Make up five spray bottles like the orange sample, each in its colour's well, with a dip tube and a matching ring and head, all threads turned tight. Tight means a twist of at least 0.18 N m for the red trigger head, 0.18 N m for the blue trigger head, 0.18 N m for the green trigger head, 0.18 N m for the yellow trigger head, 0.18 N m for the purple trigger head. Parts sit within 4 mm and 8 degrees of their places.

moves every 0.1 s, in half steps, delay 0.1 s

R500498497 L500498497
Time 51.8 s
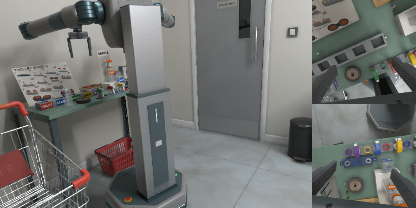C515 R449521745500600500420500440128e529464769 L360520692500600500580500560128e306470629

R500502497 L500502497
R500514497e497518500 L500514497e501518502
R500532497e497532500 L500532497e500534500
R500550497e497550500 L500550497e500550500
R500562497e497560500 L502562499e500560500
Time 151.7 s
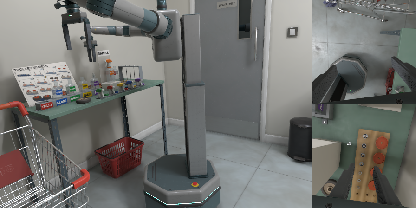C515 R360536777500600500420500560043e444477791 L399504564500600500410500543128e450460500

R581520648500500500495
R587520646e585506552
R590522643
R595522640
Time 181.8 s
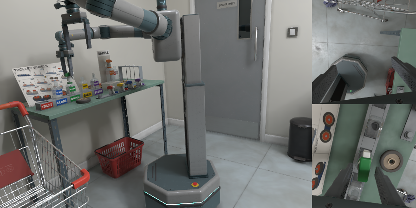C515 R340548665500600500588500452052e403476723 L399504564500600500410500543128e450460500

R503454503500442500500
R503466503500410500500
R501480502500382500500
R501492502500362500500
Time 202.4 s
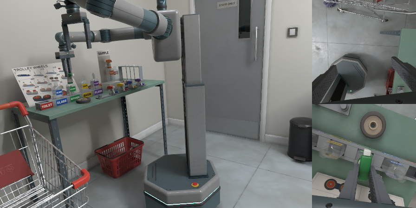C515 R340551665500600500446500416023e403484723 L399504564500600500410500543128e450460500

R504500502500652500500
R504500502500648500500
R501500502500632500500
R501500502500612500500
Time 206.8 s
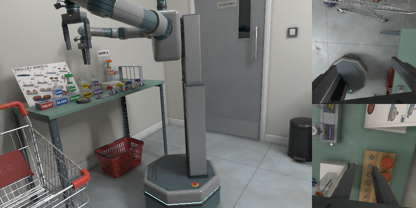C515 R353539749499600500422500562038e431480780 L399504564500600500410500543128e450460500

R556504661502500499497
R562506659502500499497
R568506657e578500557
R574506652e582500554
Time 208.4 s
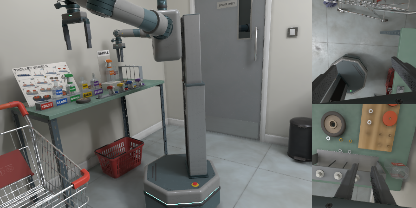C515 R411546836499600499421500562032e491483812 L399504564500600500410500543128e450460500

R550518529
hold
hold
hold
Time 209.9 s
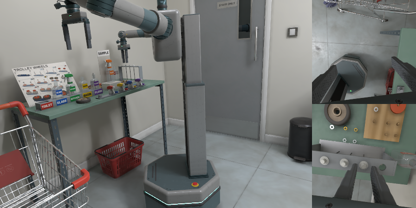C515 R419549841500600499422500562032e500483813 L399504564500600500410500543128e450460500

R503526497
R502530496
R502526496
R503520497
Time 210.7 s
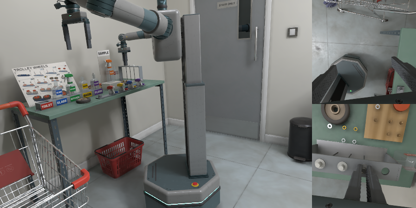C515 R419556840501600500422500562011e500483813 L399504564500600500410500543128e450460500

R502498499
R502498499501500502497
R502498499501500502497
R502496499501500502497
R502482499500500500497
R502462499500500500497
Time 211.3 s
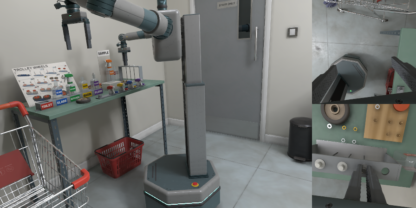C515 R419556840500600500422500562011e500483813 L399504564500600500410500543128e450460500

R502424499500500500497
R503390497500500500497
R503358497500500500497
R503340497500500500497
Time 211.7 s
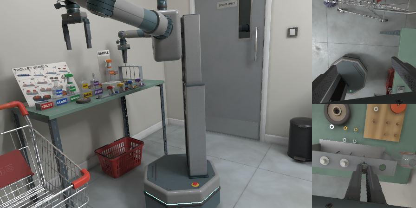C515 R419544841500600500422500562011e500482813 L399504564500600500410500543128e450460500

R502332493500500500497
R501336489500500500497
R499372480500500500497
R497412474500500500497e468480493
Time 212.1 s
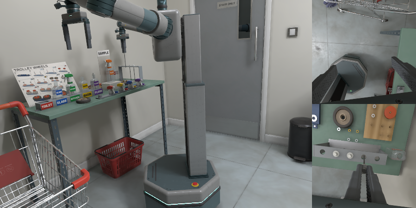C515 R419521840499600500421499562011e496480813 L399504564500600500410500543128e450460500

R497444471500500497497e478480492
R496458470e485476494
R494464468e488474495
R494464468e493472495
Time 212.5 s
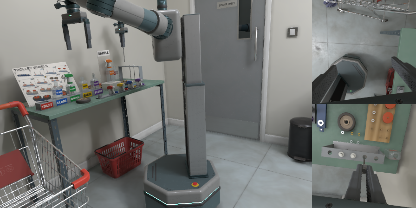C515 R418509836500600500421500562011e492476812 L399504564500600500410500543128e450460500

R494466468e496470495
R491462455e493466495
R483452426e489460493
R475444391498500501497e482454491
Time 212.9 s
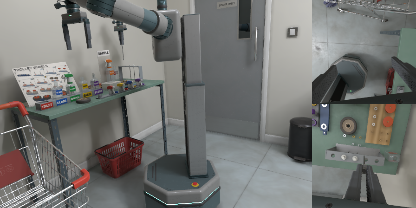C515 R416504830500600500421500562011e491471811 L399504564500600500410500543128e450460500

R469442362500500500497e477452488
R468448345500502500497e470452486
R468456337500502500497e462448482
R470464332498500501497e458448480
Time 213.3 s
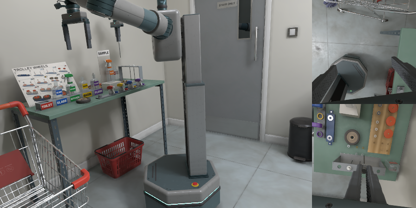C515 R412496812500600501422500562011e489465810 L399504564500600500410500543128e450460500

R470472330497500500497e451446476
R471476327497500500497e445442471
R471482327497500500497
R469484325497500500497
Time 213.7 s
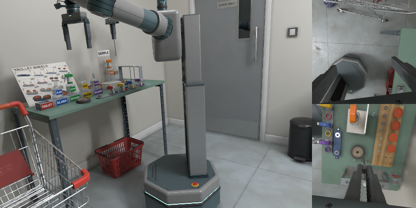C515 R406491786500600501422499562011e482457807 L399504564500600500410500543128e450460500

R469488325497500500497
R469490325497500500497e421436446
R467492325497500500497
R465494326497500500497
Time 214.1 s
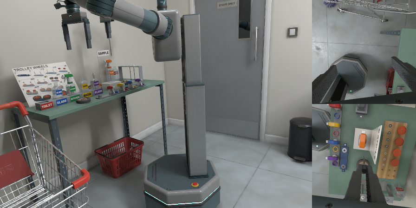C515 R401489759500600501422500562011e471447800 L399504564500600500410500543128e450460500

R465494326497500500497
R461496327497500503497e405442410
R458498327497500503497e404444400
R456500328497500503497e404448390
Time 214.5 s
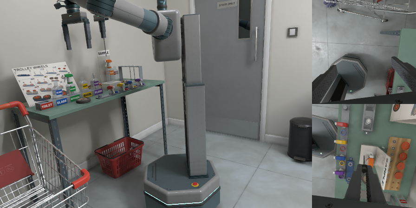C515 R394488729500600501422500563011e453434784 L399504564500600500410500543128e450460500

R452504329497500500497e402458381
R448506330497500500497e401466374
R445510333497498500497e403476367
R441514335498498501497e405490363
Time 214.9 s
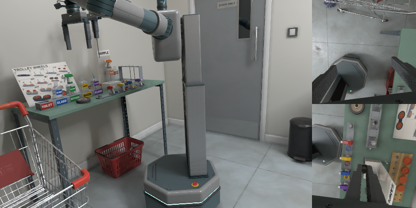C515 R386488702501600501422500563011e438427764 L399504564500600500410500543128e450460500

R438518338497498503497e405508360
R434524342497500503497e410518357
R428536347e416526354
R427548355498500501497
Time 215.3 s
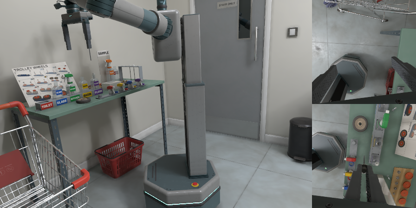C515 R377491679501600501422500563011e427427748 L399504564500600500410500543128e450460500

R431566373498500501497
R443576397498500501497
R459574432497500503497
R478560464497500503497
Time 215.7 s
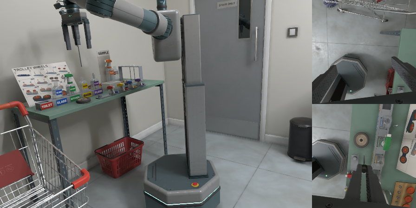C515 R366500658501600501422500563011e416433726 L399504563500600500410500543128e450460500

R491538486497500503497
R499518498498500501497
R503506500498500501497
R503500500500500500497
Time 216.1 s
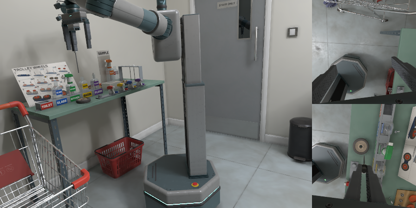C515 R363508653500600500422500563011e413437722 L399504564500600500410500543128e450460500

R503498500500500500497
R501498502500500500497
R503498503500500500497 B503501500
R503498503500500500497 B511503500
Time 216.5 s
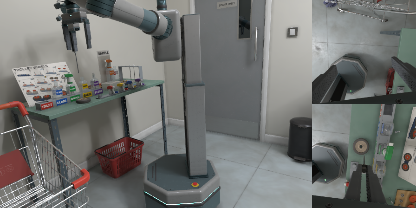C515 R363508653500600500422500563011e413438722 L399504564500600500410500543128e450460500

R500500503500500500497 B523505501
R494504499500500500497 B533508501
R492506499500500500497 B541510501
R496502501500500500497 B545511501
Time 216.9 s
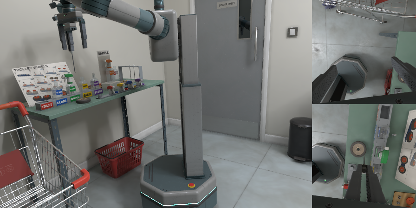C515 R355508651500600500422500563011e404438719 L392503562499600500410500543128e442460498

R504496502500500500497 B546511502
R508492504500500500497 B544510501
R511492504500500500497 B539509501
R508494504500500500497 B531507501
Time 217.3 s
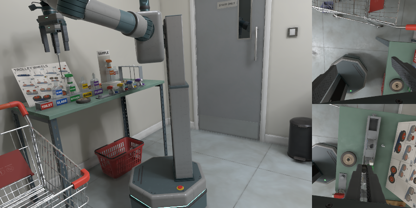C515 R332508644500600500422500562011e380437714 L369504555500600500409500542128e419460491

R507498505500500500497 B520505501
R508496504498500501497 B509503500
R509496505500500503497
R508494504500500503497
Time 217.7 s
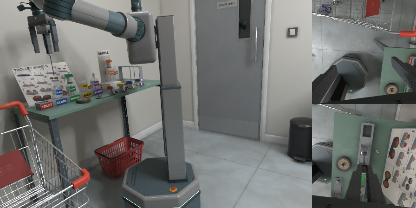C515 R325508642501600500422500562011e375437713 L362504553500600500409500542128e414459490

R503498503500500500497
R496502501500500500497
R494504499500500500497
R500500500500500500497
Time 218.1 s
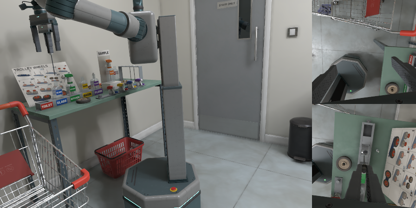C515 R325508643500600500422500562011e375438712 L363504553500600500409500542128e414460490

R504496502500500500497
R508494504500500500497
R505496503500500500497
R503498503500500500497
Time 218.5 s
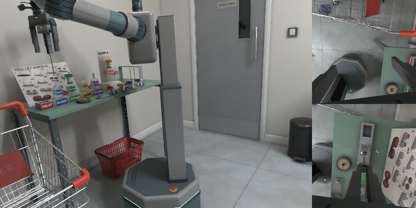C515 R325508642500600500422500562011e375437712 L363504553500600500409500542128e414460490

R501500502500500500497
R501500502500500500497
R503498503500500500497
R503502503500500500497
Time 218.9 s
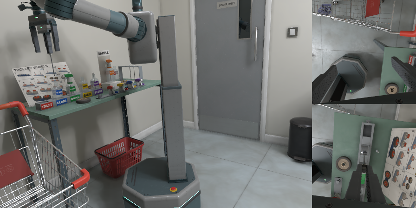C515 R325508642500600500422500562011e375438712 L362504553500600500409500542128e414460490

R501516504500500500497
R498532504498500501497
R498542504498500501497
R498540504497500500497
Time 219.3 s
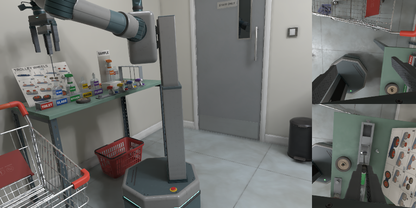C515 R325511642500600500422500562011e374440712 L363504553500600500409500542128e414460490

R498528504499500498497
R501512504500500500497
R503502503500500500497
R504500502500500500497
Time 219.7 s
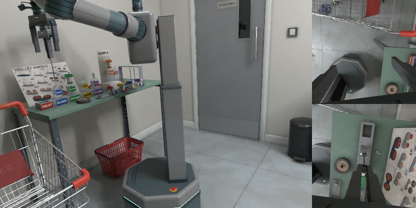C515 R324516643500600500422500562011e373442713 L362504553500600500409500542128e414460490

R503498503500500500497
R503500503500500500497
R501508504498500501497
R502520506498500501497
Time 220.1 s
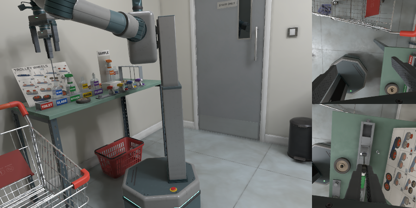C515 R324516643501600500422500562011e373442713 L362504553500600500409500542128e414460490

R502540506500500500497
R504558505500500500497
R505586503500500500497
R503610503500500500497
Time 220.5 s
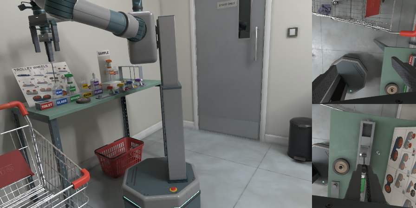C515 R324525643500600500422500562011e372446714 L362504553500600500409500542128e414460490

R503628503500500500497e478566495
R501632502500500500497
R504618502498500501497
R504594502498500501497
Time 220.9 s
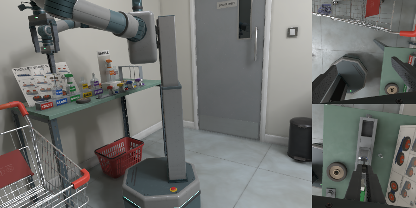C515 R324543643501600500422501562011e369454714 L362504553500600500409500542128e414460490

R504566502498500501497
R504542502498500501497
R504524502501500502497
R503510503501500502497
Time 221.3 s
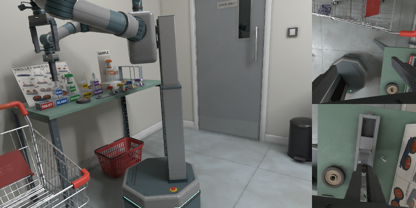C515 R325554643500600500422501562011e367461713 L362504553500600500409500542128e414460490

R501502502500500500497
hold
hold
hold
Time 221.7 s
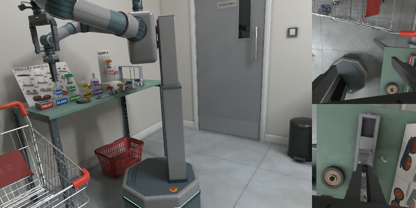C515 R324555643500600500422500562011e367462713 L363504553500600500409500542128e414460490

R503500503500500500513
hold
hold
hold
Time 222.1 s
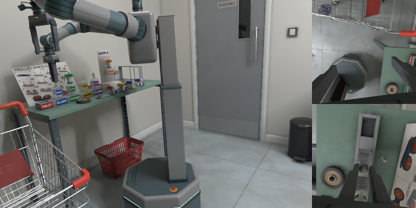C515 R324555643500600500422500562024e367462713 L362504553500600500409500542128e414460490

R503490500
R503478500
R505456509498502501500
R511430532500506503500
R520414564501512502505
